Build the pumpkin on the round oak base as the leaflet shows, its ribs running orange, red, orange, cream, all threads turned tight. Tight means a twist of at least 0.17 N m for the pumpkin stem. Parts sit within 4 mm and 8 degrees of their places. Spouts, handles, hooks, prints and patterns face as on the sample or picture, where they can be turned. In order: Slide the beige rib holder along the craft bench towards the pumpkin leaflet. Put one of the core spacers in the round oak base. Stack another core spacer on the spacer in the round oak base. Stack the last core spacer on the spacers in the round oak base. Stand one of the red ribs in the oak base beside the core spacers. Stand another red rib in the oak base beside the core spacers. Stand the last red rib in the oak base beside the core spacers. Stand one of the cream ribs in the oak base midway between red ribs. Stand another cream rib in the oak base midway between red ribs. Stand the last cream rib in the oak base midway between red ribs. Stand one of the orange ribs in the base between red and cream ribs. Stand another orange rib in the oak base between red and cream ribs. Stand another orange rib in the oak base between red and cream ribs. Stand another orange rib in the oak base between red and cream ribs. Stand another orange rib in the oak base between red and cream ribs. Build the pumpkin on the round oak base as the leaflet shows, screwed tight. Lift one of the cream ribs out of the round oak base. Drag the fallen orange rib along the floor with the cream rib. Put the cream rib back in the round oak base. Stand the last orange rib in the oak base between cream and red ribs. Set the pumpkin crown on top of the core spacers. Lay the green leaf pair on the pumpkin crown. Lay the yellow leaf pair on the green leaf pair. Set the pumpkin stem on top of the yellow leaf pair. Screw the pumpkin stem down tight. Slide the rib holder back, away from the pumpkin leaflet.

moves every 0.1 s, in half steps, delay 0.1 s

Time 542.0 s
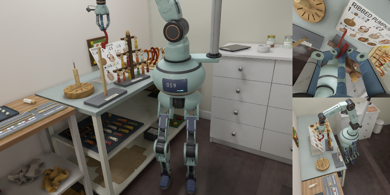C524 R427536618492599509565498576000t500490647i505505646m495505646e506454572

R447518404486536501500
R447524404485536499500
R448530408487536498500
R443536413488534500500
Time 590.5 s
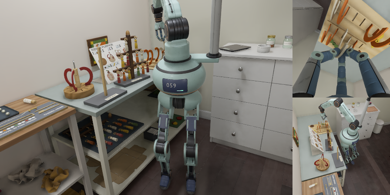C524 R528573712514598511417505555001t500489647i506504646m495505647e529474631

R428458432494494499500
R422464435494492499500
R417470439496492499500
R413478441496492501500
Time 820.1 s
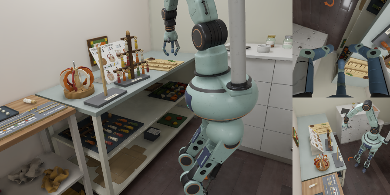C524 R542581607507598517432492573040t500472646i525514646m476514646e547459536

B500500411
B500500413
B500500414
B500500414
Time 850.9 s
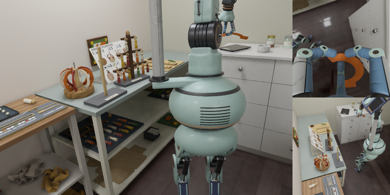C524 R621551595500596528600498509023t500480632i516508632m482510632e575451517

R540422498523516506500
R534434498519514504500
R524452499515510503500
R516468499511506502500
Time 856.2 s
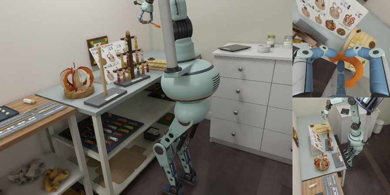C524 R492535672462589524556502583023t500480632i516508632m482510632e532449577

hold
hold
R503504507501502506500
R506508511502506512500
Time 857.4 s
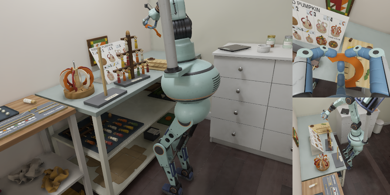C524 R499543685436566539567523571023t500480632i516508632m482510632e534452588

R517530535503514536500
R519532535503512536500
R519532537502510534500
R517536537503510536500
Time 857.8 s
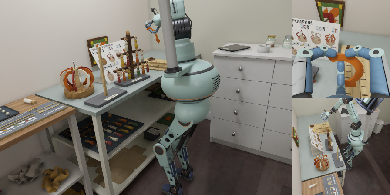C524 R503550694424544548564541565023t500480632i516508632m482510632e539459606

R517542535501510538500
R517548535501508538500
R517554535501506536500
R515564534501506536500
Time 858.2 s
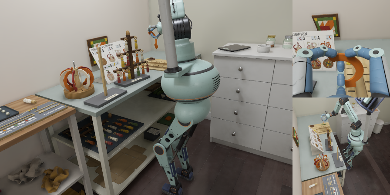C524 R506559702418522552554557562023t500480632i516508632m482510632e544473624

R514576532501504536500
R512588528501504535500m510495493
R510588520501502524500
R504576511501502514500
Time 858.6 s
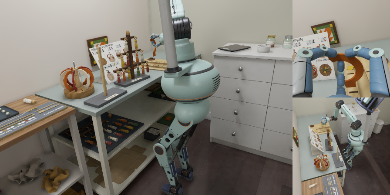C524 R509574708416503554542568561023t500480632i516508632m482510632e548491638

R501556504
R500540500500500502500
R500520498
hold
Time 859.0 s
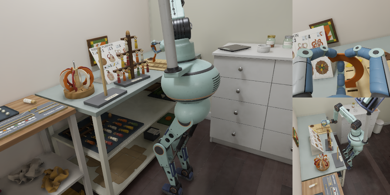C524 R509585709416499554538569561023t500480632i516508632m482510632e549505645

hold
hold
R500500500
R502504500
R502510500502496500500
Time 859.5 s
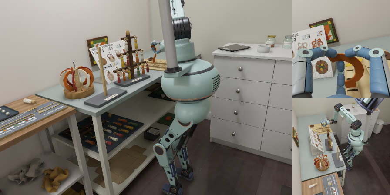C524 R509585709416499554539569561023t500480632i516508632m482510632e550506646

R502516498504496499500
R502518500504496499500
R502514500
hold
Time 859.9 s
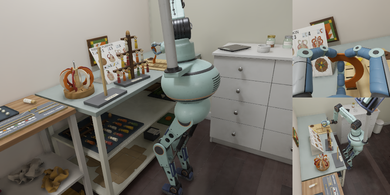C524 R509588708415498552537568563023t500480632i516508632m482510632e550509647

hold
hold
hold
R500504500
R500506500
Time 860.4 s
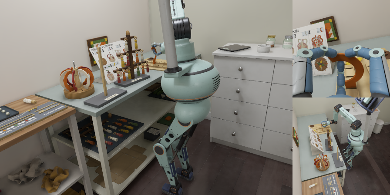C524 R510589708414498552537568564023t500480632i516508632m482510632e551510647

R500506500
R500506498500498500500
R500508498
R500508500
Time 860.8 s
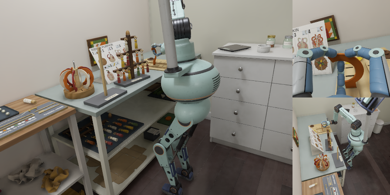C524 R510590708414498551536568564023t500480632i516508632m482510632e551511648

R500506502
R500506500
R500508500
R500500500m511495493
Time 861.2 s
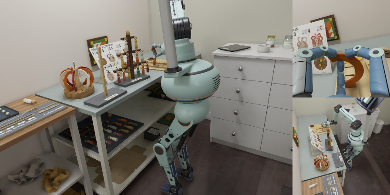C524 R510591708414498551536568564023t500480632i517508632m482509632e551512648

hold
Rm510496494
hold
Rm509495495
hold
R500498500
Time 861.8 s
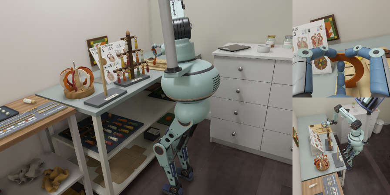C524 R510591708414498551536568564023t500480632i517508632m482509632e551512648

R500496498
R498494498
hold
R498498500
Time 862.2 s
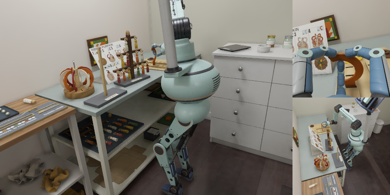C524 R509591708414498551537568564023t500480632i517509632m482509632e551511648

R498500500
hold
hold
R500500500500502498500
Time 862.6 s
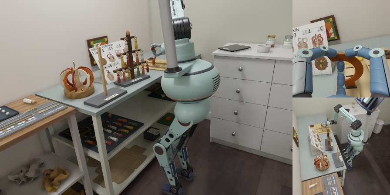C524 R509590708414498551537568564023t500480632i517509632m482509632e551511648

R502500500499502496500
R502500500501502496500
R502500500501500496500
hold
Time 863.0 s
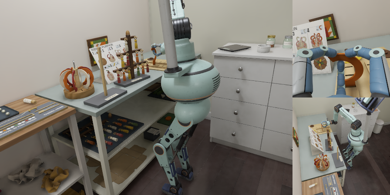C524 R509591708415501552539566564023t500480632i517509632m482509632e550510647

hold
Rm510496494
R500502500
R500504500
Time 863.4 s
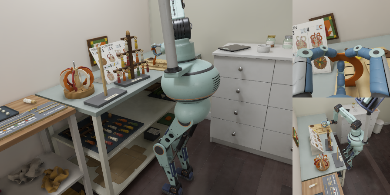C524 R509591708415501552539566564023t500480632i517509632m482510632e551510647

R500506500t500502498
R500506500
R500506500
R500506500
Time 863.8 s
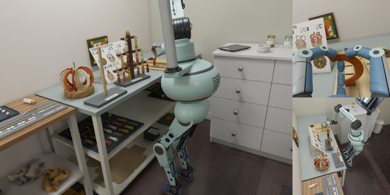C524 R509592708414501552539566564024t500480632i517509632m482510632e551511647

R500508500
R500506500
R500506500
R500506500
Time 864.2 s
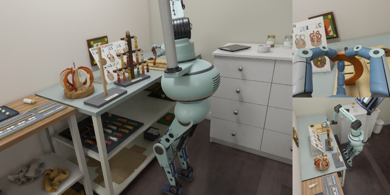C524 R509593708415501552539566564024t500480632i517509632m482510632e551512648

R500506500
R500504500
R500504500
R500506500
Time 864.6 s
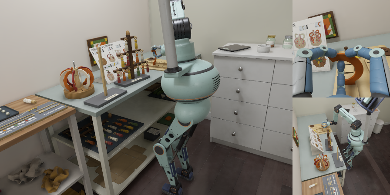C524 R509594708415501552539566564024t500480632i517509632m482510632e551513648

R500506500
R500506500
R500506500
R500500500i492501496
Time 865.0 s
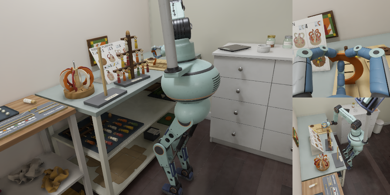C524 R509595708415501552539566564024t500480632i517509632m482509632e551514648

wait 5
Rt500502499i494500497m509496495
Rt500501500i497500499m504498498
Rt500499500i501500500m499500500
Rt500497500i502502500m498501500
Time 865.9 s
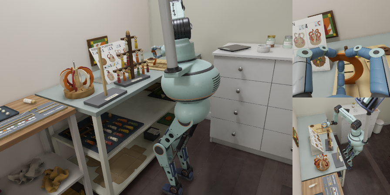C524 R509595708415501552539566564024t500480632i517508632m482509632e551514648

Rt500495500i504503500m496503500
Rt500491500i510506500m492505500
Rm493505500
Ri506504500
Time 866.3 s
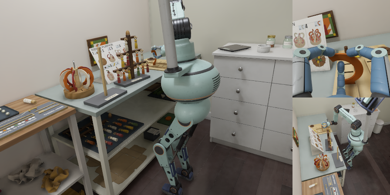C524 R509595708415501552539566564034t500474632i521511632m478512632e551514648

hold
Rt500499501
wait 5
R502500498
R506500497
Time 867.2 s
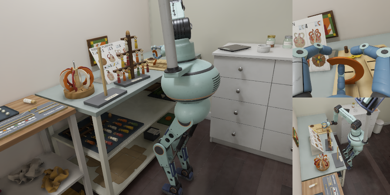C524 R509595708415501552539566564046t500469633i527515633m473515632e551514648

R511500494
R518500488
R524498485
R528498485
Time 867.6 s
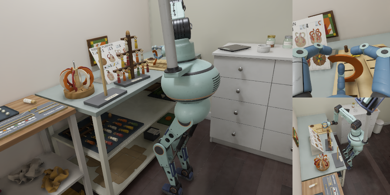C524 R513595706415501552539566564046t500469633i527515633m473515632e554513648

R526500485
R522500488
R515500491
hold
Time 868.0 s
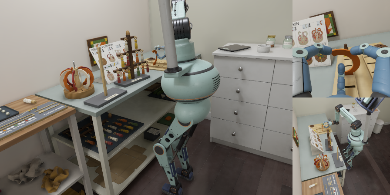C524 R517595703415501552539566564046t500469633i527515633m473515632e557513647

hold
R509490494
R518480488
R517478491497500494500
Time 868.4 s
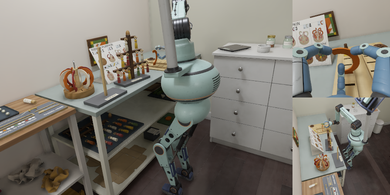C524 R519594703415501552539566564046t500469633i527515632m473515632e558512647

R507484495494500489500
R500488502488500482500
R495492505485500476500
R491494508482498471500
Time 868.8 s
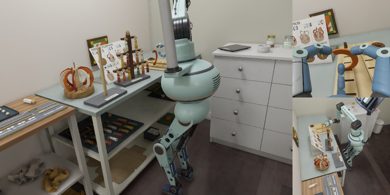C524 R521591701415510552545566560046t500469633i527515632m473515632e559504644

R489496508479498467500
R488498510479500467500
R486498511481500467500
R486498511481498467500
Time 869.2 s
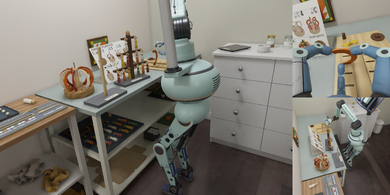C524 R519591703420536548559562552046t500469633i527515632m473515632e553491638

R486498511479498467500
R486498511479498467500
R484498511479498467500
R486498511482498469500
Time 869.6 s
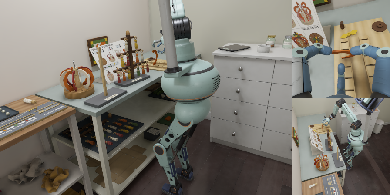C524 R516591705431561540572553544046t500469633i527515632m473515632e546483632

R486500511484500470500
R486500511482500471500
R486500511483498473500
R488500510485498472500
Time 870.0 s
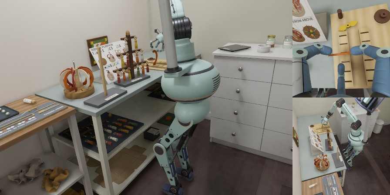C524 R513592707449581529584540538046t500469633i527515632m473515632e537479630

R487502509485500474500
R485500509485500474500
R487502509485500474500
R489504508485498474500
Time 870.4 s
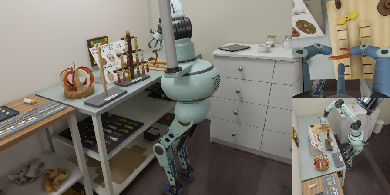C524 R511592709465592519590527535046t500469633i527515632m473515632e532481630

R489506508485498474500
R493512505487500474500
R496516503487500474500
R498520502487498476500
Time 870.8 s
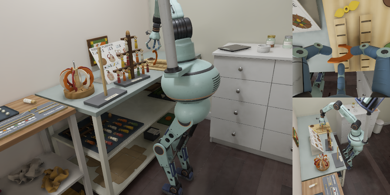C524 R509594711481598509593515533046t500469633i527515632m473515632e527485633

R500520502490498478500
R500516502492500481500
R500510500493500487500
hold
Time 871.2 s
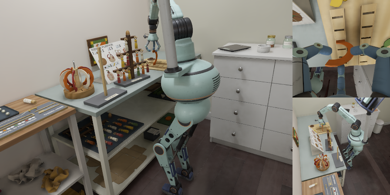C524 R510598711497600501594502533046t500469633i527515632m473515632e523492636

R500502500500500498500
hold
hold
hold
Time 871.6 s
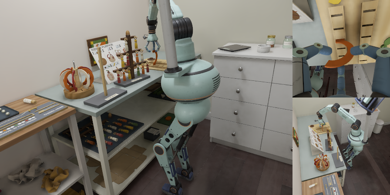C524 R510598711500600500594500533046t500469633i527515632m473515632e522493637

Rt500494505i505503506m495503506
Rt500480513i519511514m481511514
Rt500461514i530517514m470517514
Rt500459508i533520508m467519508
Rt500471501i524514502m476514502
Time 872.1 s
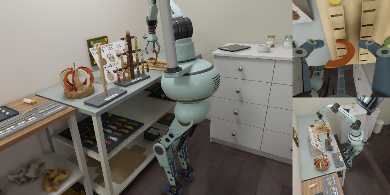C524 R510598711500600500594500533114t500432648i556532648m444532648e522493637

Rt500486498i515509498m485509498
Rm493504499
hold
Rt500505500i495497500m505497500
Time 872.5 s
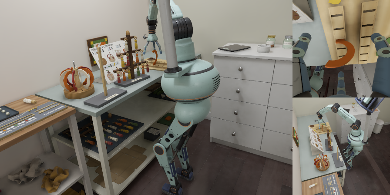C524 R510598711500600500594500533142t500419647i570540647m429541647e522493637

Rt500515500i489494500m510494500
Rt500513500i490494500m510495500
Rt500509499i491495499m509495499
Rt500505500i490494500m509495500
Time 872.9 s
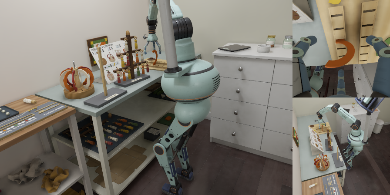C524 R510598711500600500594500533121t500432647i559534647m440535647e522493637

Rt500504500i490494500m509495500
Rt500505500i489494500m510494500
Rt500506500i490494500m510494500
Rt500508500i490494500m510494500
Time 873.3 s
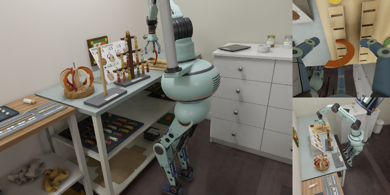C524 R510598711500600500594500533096t500439647i546526647m453527647e522493637

Rt500508500i490494500m510494500
Rt500509500i490494500m510494500
Rt500508500i490494500m510494500
Rt500508500i496497500m510494500
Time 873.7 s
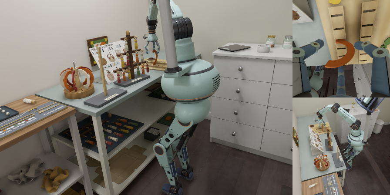C524 R510598711500600500594500533071t500450647i534520647m464520647e522493637

Rt500511500i495497500m505497500
Rt500512500m504498500
Rt500508500i499500500
Rt500503499i494497498m506496498
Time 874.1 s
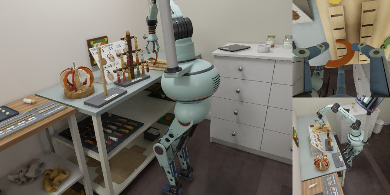C524 R510598711500600500594500533054t500463647i530517647m471517647e522493637

Rt500504500i499500500m501500500
Rt500503499i496498499m504498499
Rt500503501i501501501m498501501
Rt500501500m498501500
hold
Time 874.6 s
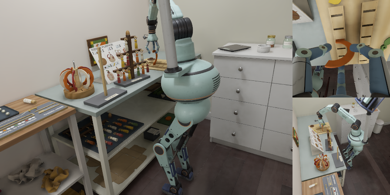C524 R510598711500600500594500533048t500466647i527516646m473516646e522493637

hold
hold
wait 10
R500484500t500510500i496497500m509495500
R500468500
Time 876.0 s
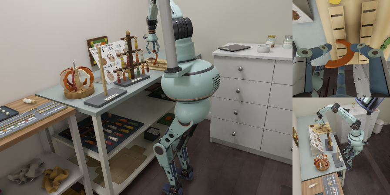C524 R510598711500600500594500533050t500467646i528516647m472516646e522492636

R502458502498504502500t500505500i495497500m504498500
R504454501496510503500t500503500i495497500m503498500
R509450502495518505500t500501500i499499500m501499500
R511448504493524507500t500505499i495497498m506497498
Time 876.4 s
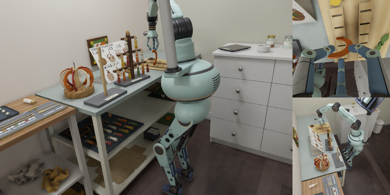C524 R510588711499600499596502528034t500476647i522513647m479512647e524489634

R515444505492530510500t500501500i499500500m501500500
R517444505490534510500t500503499i495497499m504498499
R517448505488536510500t500499501i500500501m499501501
R515454505488536510500
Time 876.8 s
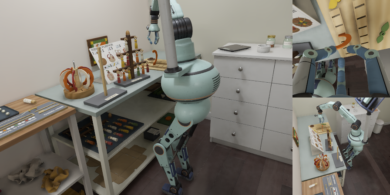C524 R513576712490599493599510505027t500479646i519511646m482511646e529487634

R513472504487536509500m498501501
R511490502485536507500t500499500
R509512502483536507500
R508530500483534507500
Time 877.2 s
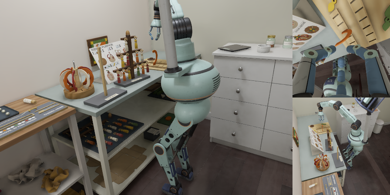C524 R516571712482597487596515477030t500477647i520511647m481512647e533490637

R508542498485534507500
R506548497485532507500
R504546497485528505500
R504544497486522503500
